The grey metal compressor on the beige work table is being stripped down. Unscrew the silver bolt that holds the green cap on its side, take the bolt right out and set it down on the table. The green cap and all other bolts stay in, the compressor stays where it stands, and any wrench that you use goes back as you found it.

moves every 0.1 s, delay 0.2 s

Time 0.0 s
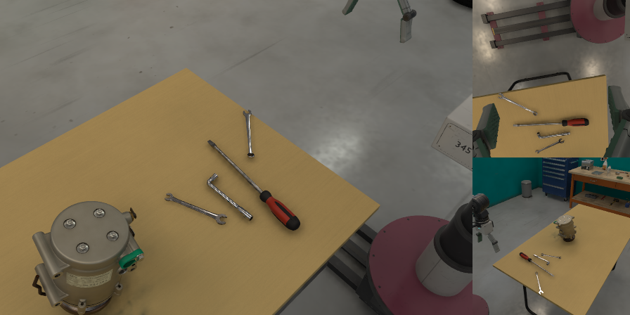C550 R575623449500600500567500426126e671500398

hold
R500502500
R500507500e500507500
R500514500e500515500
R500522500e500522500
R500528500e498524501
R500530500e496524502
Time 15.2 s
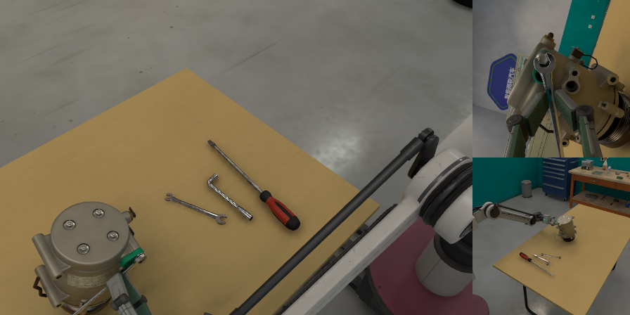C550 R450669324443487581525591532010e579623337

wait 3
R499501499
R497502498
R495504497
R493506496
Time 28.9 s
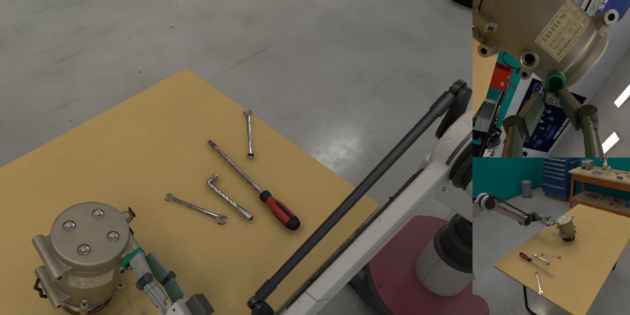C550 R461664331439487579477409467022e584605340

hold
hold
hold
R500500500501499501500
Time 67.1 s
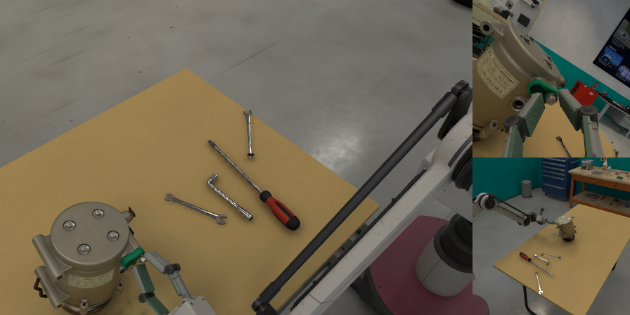C550 R462664330438486577564434539022e584604340

R500500500485497519500
R500500500471493536500
R500500500461491549500
R500500500458490553500
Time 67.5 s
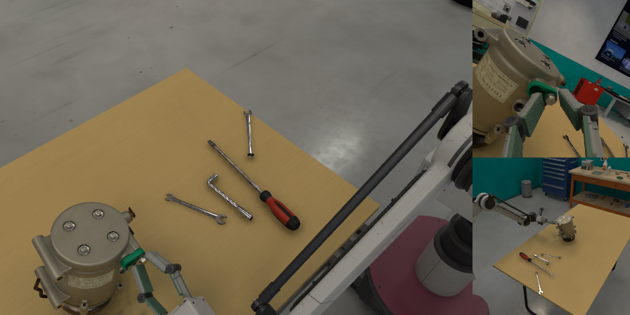C550 R462664330438486577574456551022e584605340

R500501500457490553500
R500500500457490553500
R500500500457491553500
R500500500457491554500
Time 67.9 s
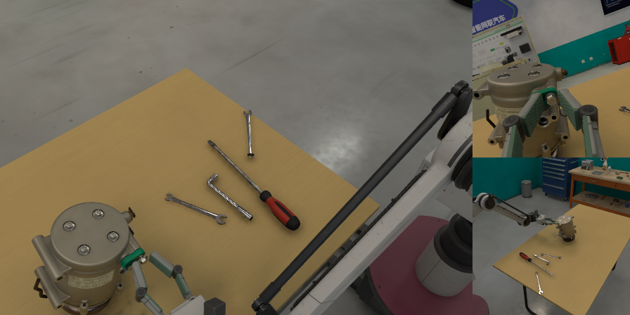C550 R462664330438486577564548560022e585604340

R500500500457491554500
R500500500457490554500
R500500500457490554500
R500500500457490554500
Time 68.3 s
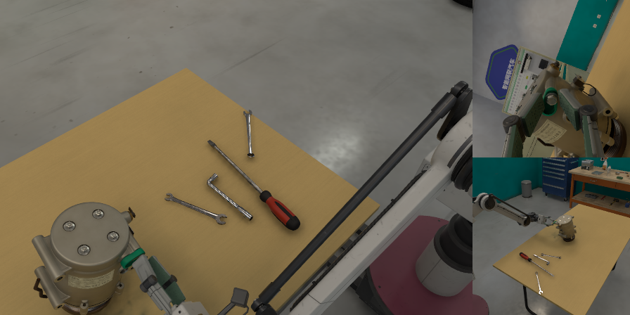C550 R462664330438486578515595529022e584605340

R500500500457490553500
R500500500457490553500
R500500500457490553500
R500500500457490554500
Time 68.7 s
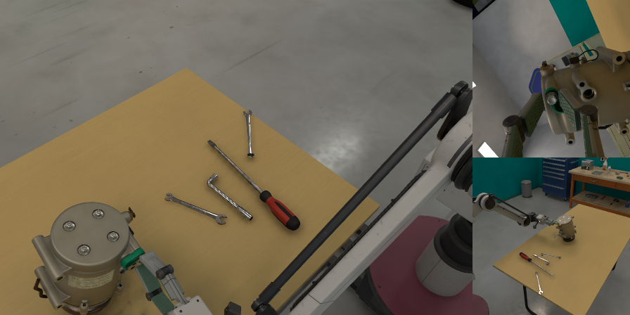C550 R462664330438486577444577469022e584605340

R500500500457490554500
R500500500457490554500
R500500500457490553500
R500500500457490553500
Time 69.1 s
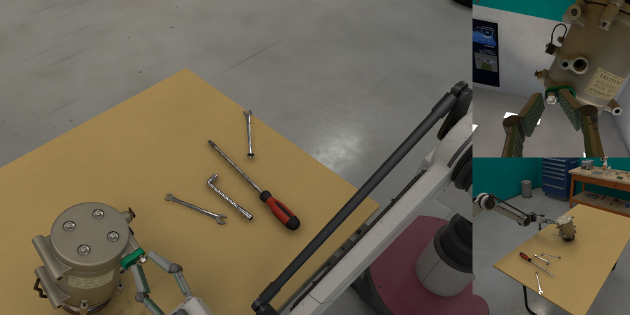C550 R462664330438486577421512439022e584605340

R500500500457490553500
R500500500457490554500
R500500500457490554500
R500500500459491551500
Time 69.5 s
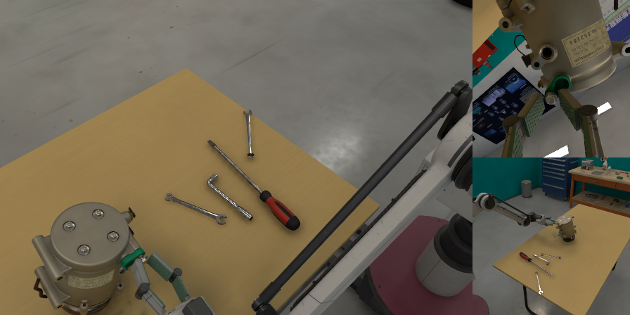C550 R462664330438486577449433447022e584605340

R500500500472494535500
R500500500486497517500
hold
hold
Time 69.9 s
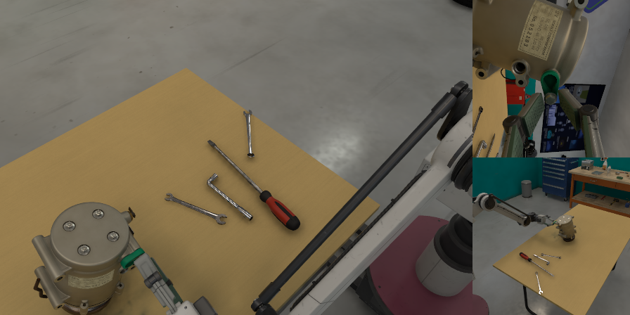C550 R462664330438486578493403477022e584605340

hold
hold
R500500500500500500486
hold
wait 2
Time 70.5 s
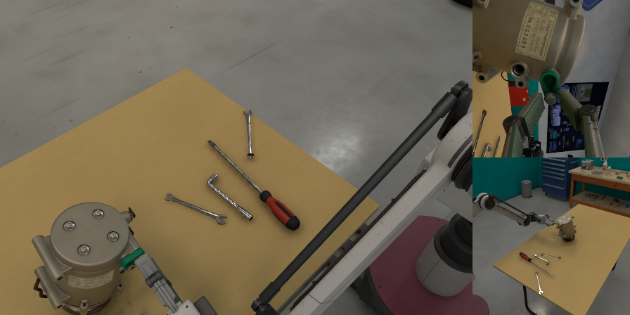C550 R462664330438486577493403477013e584605340

hold
R500500500500500500495
R500500500503501497500
R500500500515503481500
R500500500529507463500
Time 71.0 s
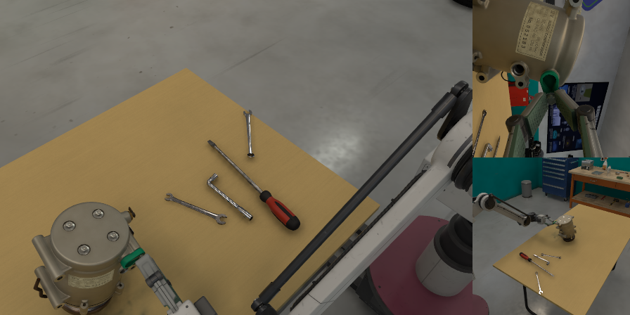C550 R462664330438486578492403476012e584605340

R500500500539509451500
R500500500542509448500
R500500500543509447500
R500500500543510446500
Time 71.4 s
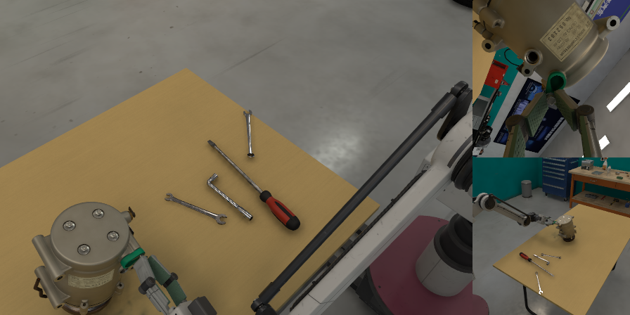C550 R462664330438486577445438445012e584605340

R500500500543510446500
R500501500543510446500
R500500500543510447500
R500500500543510447500
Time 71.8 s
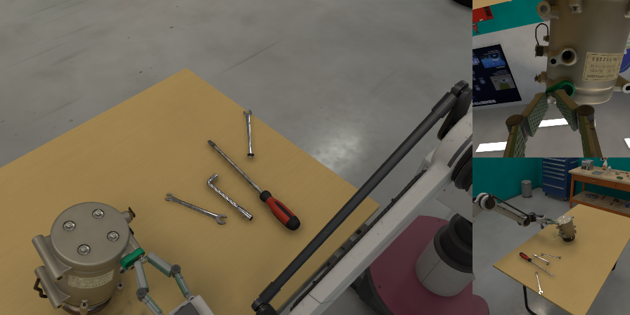C550 R462664330438486577422519441012e584604340

R500500500543510447500
R500500500543510446500
R500500500543510446500
R500500500543510446500
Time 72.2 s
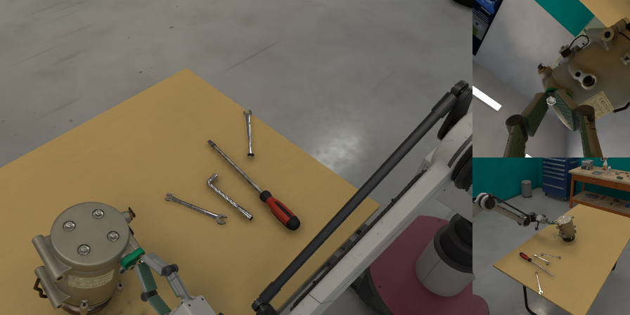C550 R462664330438486577454587479012e584605340

R500500500543510446500
R500500499543510446500
R500500499543510447500
R500501500543510447500
